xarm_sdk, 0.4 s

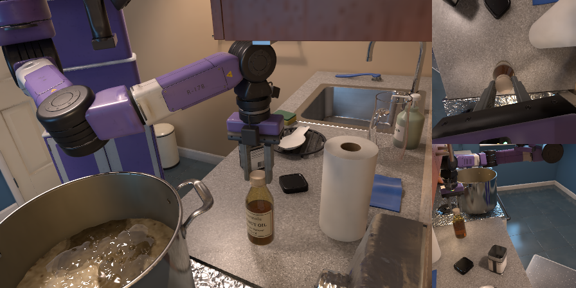R 667 485 187, 1 1 -100, 60 80 1, 37. Camera 1233 298 588, -87 15 -46, 22 97 -10
arm.set_servo_cartesian([666.8, 485.0, 186.5, 179.3, 0.0, 143.5])
arm.set_gripper_position(288)

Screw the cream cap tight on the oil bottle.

arm.set_servo_cartesian([666.4, 484.4, 185.9, 179.8, -0.2, 142.8])
arm.set_gripper_position(434)
